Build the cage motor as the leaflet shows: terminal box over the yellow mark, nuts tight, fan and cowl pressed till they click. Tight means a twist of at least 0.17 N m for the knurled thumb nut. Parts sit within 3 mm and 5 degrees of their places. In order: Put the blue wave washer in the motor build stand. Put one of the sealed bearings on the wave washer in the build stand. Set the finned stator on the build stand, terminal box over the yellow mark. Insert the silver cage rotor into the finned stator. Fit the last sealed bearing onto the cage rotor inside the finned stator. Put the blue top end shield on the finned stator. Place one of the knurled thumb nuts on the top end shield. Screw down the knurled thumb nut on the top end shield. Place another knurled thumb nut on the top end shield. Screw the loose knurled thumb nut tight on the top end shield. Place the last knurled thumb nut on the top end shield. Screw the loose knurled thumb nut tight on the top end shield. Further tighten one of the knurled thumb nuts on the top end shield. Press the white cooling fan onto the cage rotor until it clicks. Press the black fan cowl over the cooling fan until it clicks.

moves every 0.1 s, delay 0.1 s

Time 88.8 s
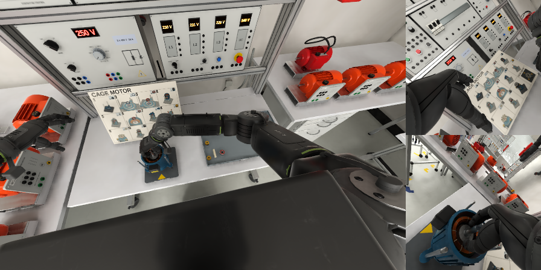C560 R444644309500600501402500480028t512519604i520559605m505560605r491534553l482533548e541594311 L388597306510591541479542412081t513510603i518411604m503410605r489410602l476412586e390592200

Rt500502500i500498500
Rt500493500i500509500m500508500
Rt500490500i500512500m500511500
Ri500510500
hold
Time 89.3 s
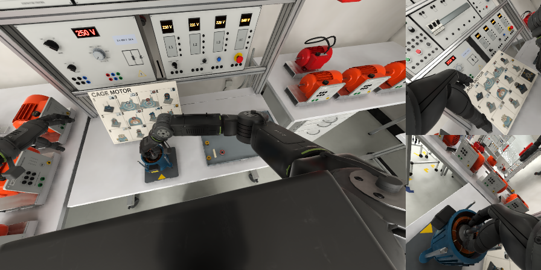C560 R444644309500600500402500480037t512515605i520565605m505564605r491533555l482532550e541594311 L388597306510591541479542412081t513510603i518411604m503410605r489410602l476412586e390592200

Rt500496500m500504501
Rt500496500
hold
Rt500495500m500504501
hold
Rm500505501
Rt500494501
hold
Rm501506501
Rt499493500
R502497500
R502484500m500506500
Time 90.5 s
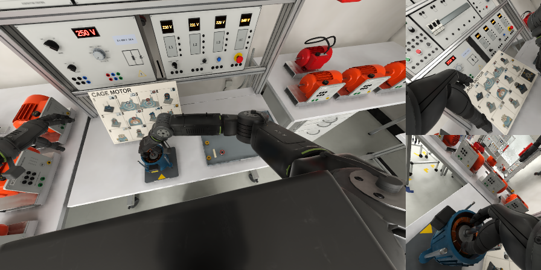C560 R444643309500600501402500480042t513513605i520567605m506567605r491533555l482532550e541594311 L388597306510591541479542412081t513510603i518411604m503410605r489410602l476412586e390592200

R502468500t499492500
R501450499t500498500m500501500
R505442499500501501500t500503500m500497500
R518450502499505505500t500505500m500496500
R533466506498510509500t500504500
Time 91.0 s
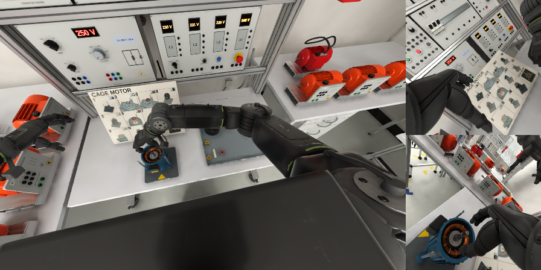C560 R446626309498600501402499481047t512509605i520568605m506569606r491533555l482532550e543587315 L388597306510591541479542412081t513510603i518411604m503410605r489410602l476412586e390592200

R546489508498515513500
R553508509498517515500
R557521510499518515500
R560528509500519514500
R561531510500520511500
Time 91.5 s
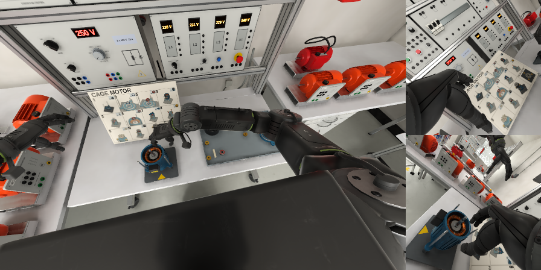C560 R464627313479598502402479504045t512511605i520568605m506568605r491533555l482532550e570594308 L388597306510591541479542412081t513510603i518411604m503410605r489410602l476412586e390592200

R563533509501521509500
R563533510501521506500
R564533510501521503500
R563533510500521499500
R562533510499521496500
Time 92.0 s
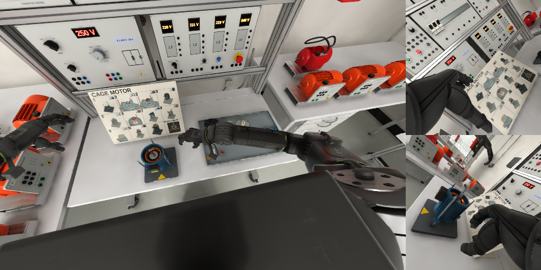C560 R489640318473596509409471531045t512511605i520568605m506568605r491533555l482532550e594598290 L388597306510591541479542412081t513510603i518411604m503410605r489410602l476412586e389592200

R560532511497521493500
R559532511496520491500
R557531511494520489500
R555530511492519488500
R551529511491518488500e512490493
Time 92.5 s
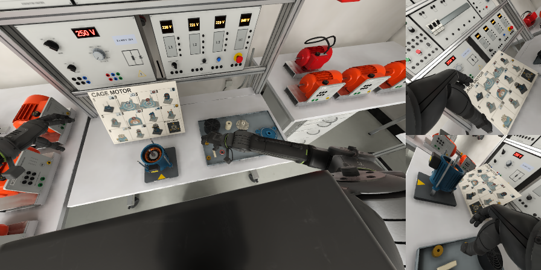C560 R512653323487599509419484557045t512511605i520568605m506568605r491533555l482532550e605596279 L388597306510591541479542412081t513510603i518411604m503410605r489410602l476412586e389592200

R545529510491516489500
R536528508493512491500
R526525505495509493500
R516517502
hold
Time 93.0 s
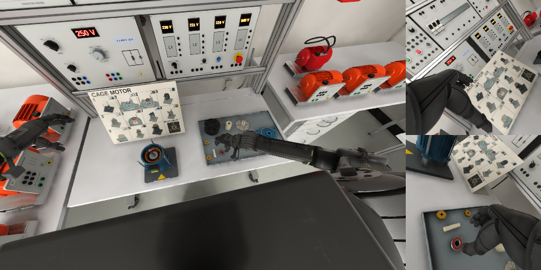C560 R526664325499600500429499570045t512511605i520568605m506568605r491533555l482532550e607594277 L388597306510591541479542412081t513510603i518411604m503410605r489410602l476412586e389592200

hold
hold
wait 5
R500509498
R501518497
R501526497
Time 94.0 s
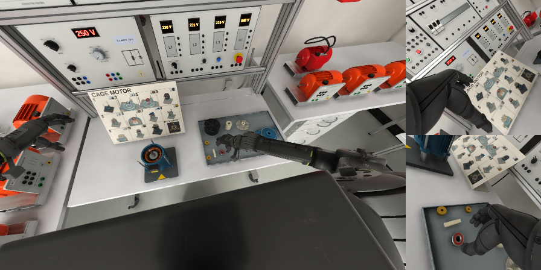C560 R527666325500600500429500571045t512511605i520568605m506568605r491533555l482532550e606595277 L388597306510591541479542412081t513510603i518411604m503410605r489410602l476412586e389592200

R501528498
R501525499
R500520499
R501512499
hold
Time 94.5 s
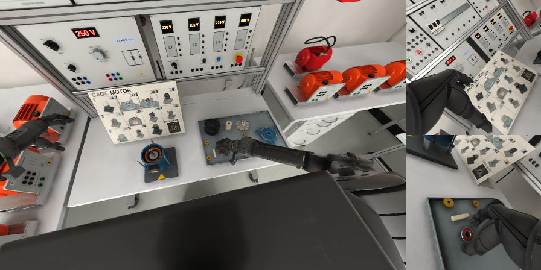C560 R527676325500600500429500571045t512511605i520568605m506568605r491533555l482532550e603600276 L388597306510591541479542412081t513510603i518411604m503410605r489410602l476412586e389592200

hold
hold
Rt500502500i500497500m500497500
Rt500504500i500495500m500495500
Rt500504500m500495500
Rt500504500i500495500m500495500
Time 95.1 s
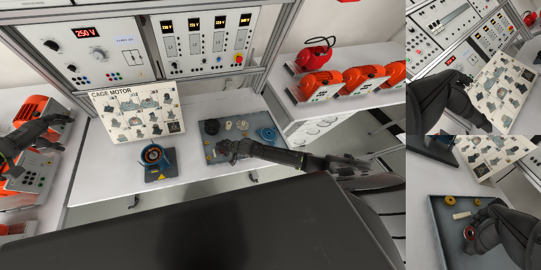C560 R527677325500600500429500571039t512513605i520564605m506565605r491533555l482532550e603600276 L388597306510591541479542412081t513510603i518411604m503410605r489410602l476412586e389592200

Rt500505500i500495500m500495500
Ri500495500m500495500
Rt500505500i500495500m500494500
Rt500505500i500495500m500494500
Rt500503499i500499499m500499499
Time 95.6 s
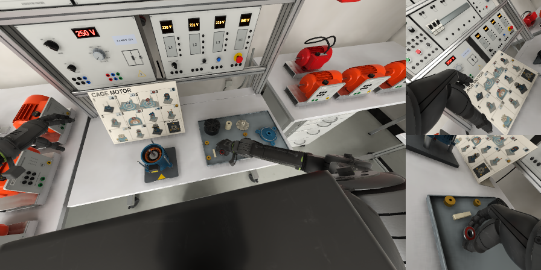C560 R527677325500600500429500571028t512517605i520558606m506558606r491533555l482532550e603600276 L388597306510591541479542412081t513510603i518411604m503410605r489410602l476412586e389592200

Rt501508498i500498499m500498498r500500499
Rt501513497i499496499m499496498r500500497l501500498
Rt501513497i499494499m499494498
hold
Ri499493498m500493498r500500498l501500498
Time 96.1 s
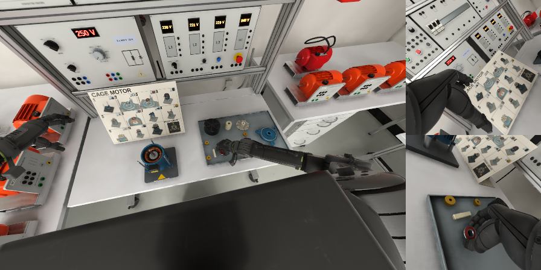C560 R527677325500600500429500571026t513519604i520558605m505558605r491533553l482532548e603600276 L388597306510591541479542412081t513510603i518411604m503410605r489410602l476412586e389592200

Rr500500498
Rr500500498l500500498
hold
Ri500494499m500494498r500500498l500500498
hold
hold
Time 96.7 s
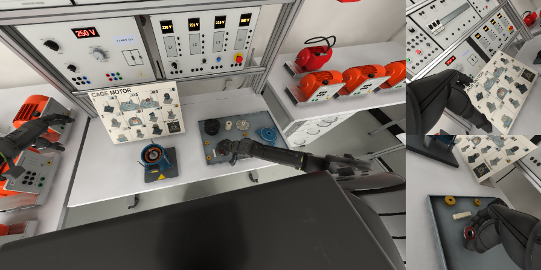C560 R527677325500600500429500571026t513519604i520557605m505558605r492533550l482533545e603600276 L388597306510591541479542412081t513510603i518411604m503410605r489410602l476412586e389592200

R499487499t500512497r500501498l500501499
R495474498500498500500
R483460496500494500500
R471453494500488500500
R459451491500483500500
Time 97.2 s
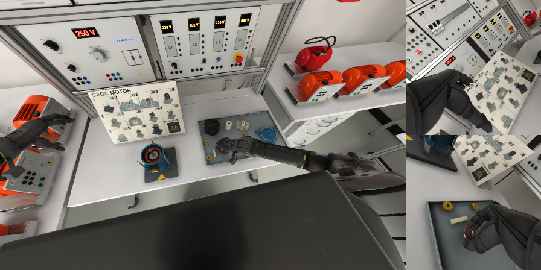C560 R524668324500600500427500568026t512519604i520557605m505558605r492534548l482533544e604597278 L388597306510591541479542412081t513510603i518411604m503410605r489410602l476412586e389592200

R451452490499480500500
R446454488499478500500
R444456488499477500500
R443457488500477500500
R443459487500477500500
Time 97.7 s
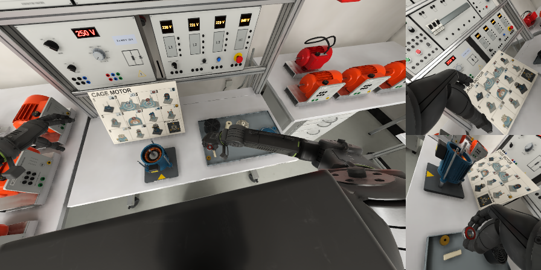C560 R504650321500600500411500546026t512519604i520557605m505558605r492534548l482534544e595597290 L388597306510591541479542412081t513510603i518411604m503410605r489410602l476412586e389592200

R442460488500477500500
R442461487500476500500e450495539
R441461488500476500500
R441461487500476501500
R441463487499476501500
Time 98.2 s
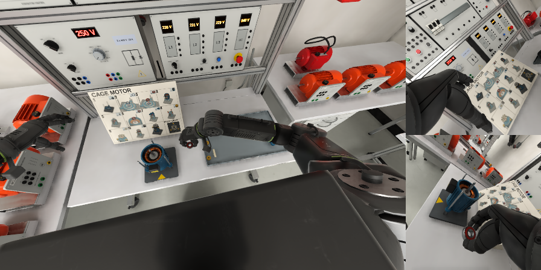C560 R481634316501600500401501515026t512519604i520557605m505558605r492534548l482534544e575596305 L388597306510591541479542412081t513510603i518411604m503410605r489410602l476412586e390592200

R441465487499475501500
R440469487500475501500
R440474487500476501500
R443485487500477501500e437479514
R448497488500479501500e443480508
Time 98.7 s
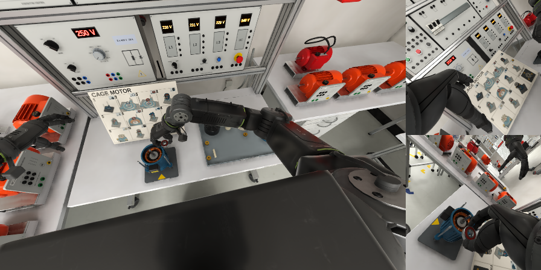C560 R456622311501600500402501480026t512519604i520557605m505558605r492534548l482534544e549590314 L388597306510591541479542412081t513510603i518411604m503410605r489410602l476412586e390592200

R462511491500484501500
R477520494501490501500t502512497i499494498r500501499l500501499
R490519497
hold
hold
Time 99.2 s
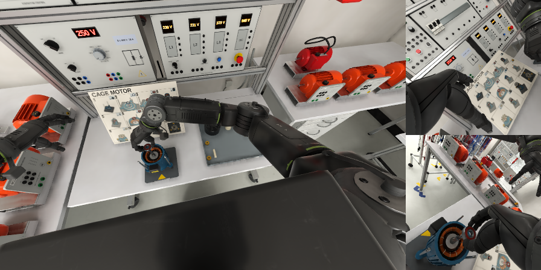C560 R444627308501600500407501463026t513519604i520557605m505558605r492535547l482534543e538588314 L388597306510591541479542412081t513510603i518411604m503410605r489410602l476412586e390592200

R501501499500500500500
Rt501512498r500501500l500501500
hold
R502500499
R503502499
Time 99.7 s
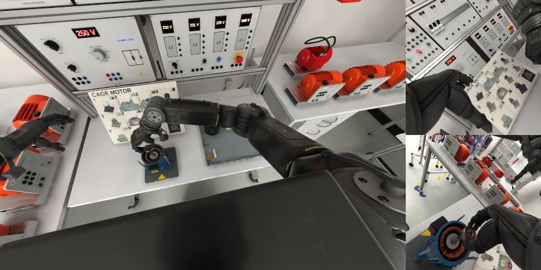C560 R443628308501600500407501463026t513519604i520557605m505557605r492536547l481535543e538588314 L388597306510591541479542412081t513510603i518411604m503410605r489410602l476412586e390592200

R503504499
R503505498
R503506498500500501500
R502506499
R502507499
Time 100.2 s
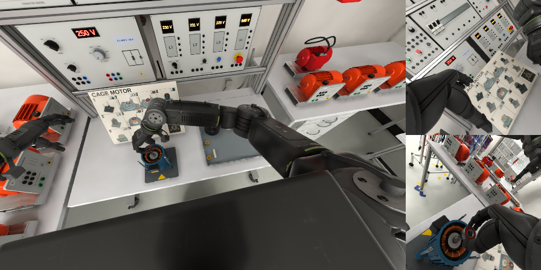C560 R444629308500600500407500463026t513519604i520557605m505557605r492536547l481535543e539590313 L388597306510591541479542412081t513510603i518411604m503410605r489410602l476412586e390592200

R501507500
R501506499
R501506499
R501506499
R501506499t500513497
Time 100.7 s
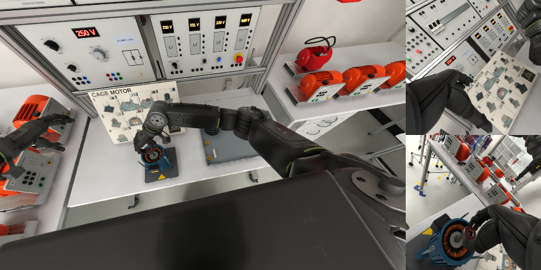C560 R444632308500600500407500463026t513519604i520557605m505557605r492536547l481535543e539591312 L388597306510591541479542412081t513510603i518411604m503410605r489410602l476412586e390592200

R501506499
R502506499
R502507499
R502507499
R501507499
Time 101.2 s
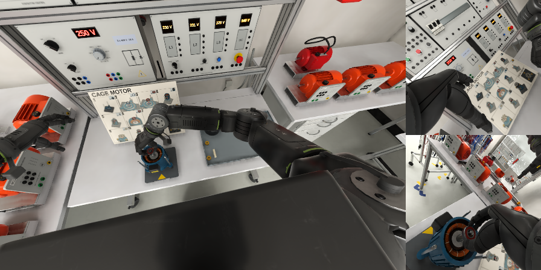C560 R444635308500600500407500463026t512519604i520557605m505558605r492536547l481535543e539592311 L388597306510591541479542412081t513510603i518411604m503410605r489410602l476412586e390592200

R501506499
R501506499
R501506499
R501506499
R501506499
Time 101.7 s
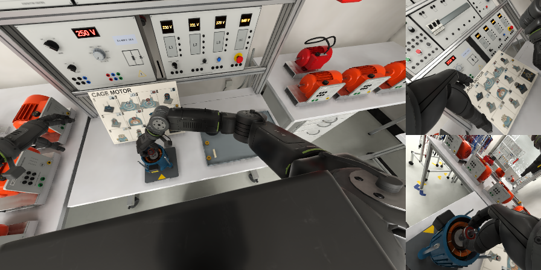C560 R444638308500600500407500463026t512519604i520557605m505558605r492536547l481535543e539593311 L388597306510591541479542412081t513510603i518411604m503410605r489410602l476412586e390592200

R501507499
R501507499
R501507499
R501506500
R501506500
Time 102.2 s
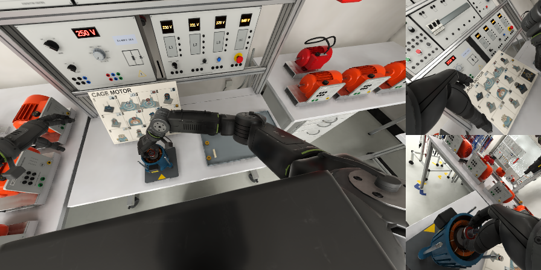C560 R444641308500600500407500463026t512519604i520557605m505558605r492536547l481535543e538595310 L388597306510591541479542412081t513510603i518411604m503410605r489410602l476412586e390592200

R501506500
R501505499
hold
hold
R501499500
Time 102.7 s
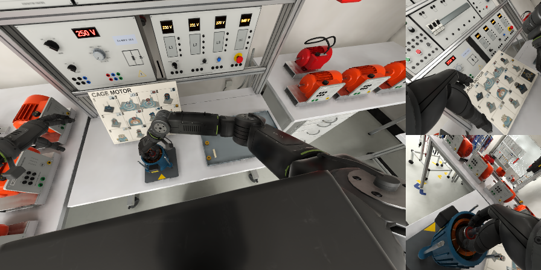C560 R444643308500600500407500463026t512519604i520557605m505557605r492536547l481535543e538595309 L388597306510591541479542412081t513510603i518411604m503410605r489410602l476412586e390592200

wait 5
R502500499t501508498i499496499m500497499
Rt500501500i500499500m500499500
Rt500499500i500501500m500501500
Rt500499500i500502500m500501500
Rt500498500i500502500m500502500
Rt500498500i500503500m500503500
Rt500496500i500504500m500504500
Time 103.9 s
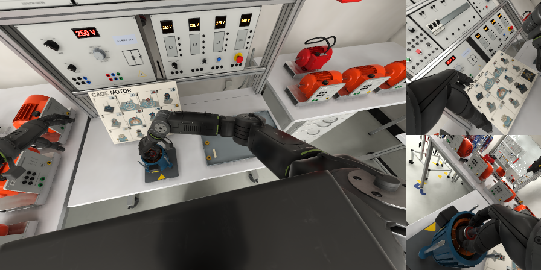C560 R444643308500600500407500463031t512516604i520559605m505560605r492536547l481535543e538595309 L388597306510591541479542412081t513510603i518411604m503410605r489410602l476412586e390592200

Rt500497500m500504500r500500501l500500501
Rt500499500i500503500m500503500l500498502
Rr500498505l501498505
Rr500499503l500499503
hold
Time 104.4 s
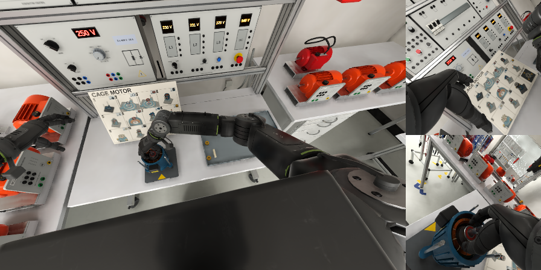C560 R444643308500600500407500463038t512514604i520564605m505564605r492535550l482533546e538595309 L388597306510591541479542412081t513510603i518411604m503410605r489410602l476412586e390592200

Rr500500502l500500501
hold
hold
Rr500500502l500500501
Rl500500501
Rl500500501
R502499499r500500502l501499502
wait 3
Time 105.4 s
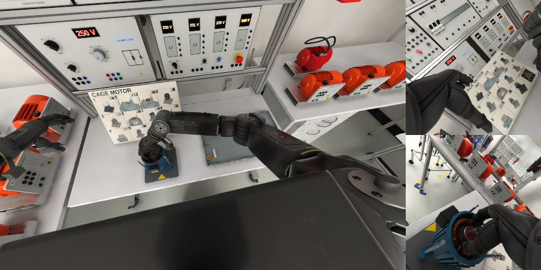C560 R444643308500600500407500463038t512514604i520564605m505564605r492534556l482532550e539595309 L388597306510591541479542412081t513510603i518411604m503410605r489410602l476412586e390592200

R501484499t500498500i500502500m500502500
R501467499t500497500i500504500m500503500
R502448500500501500500
R506441501500502500500
R521448505499507503500
R537464510498513505500
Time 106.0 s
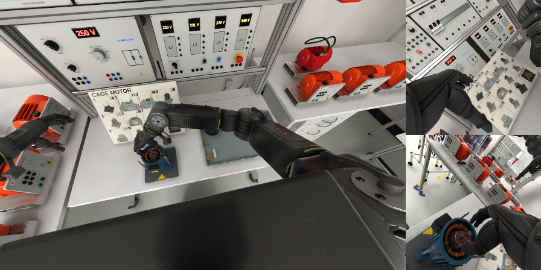C560 R445628308500600500407500464044t512511604i520568605m505567605r492534556l482532550e541589314 L388597306510591541479542412081t513510603i518411604m503410605r489410602l476412586e390592200

R551482513497519508500
R558496515497521509500
R560506515498522509500
R560511515498522509500
R560514515499523509500
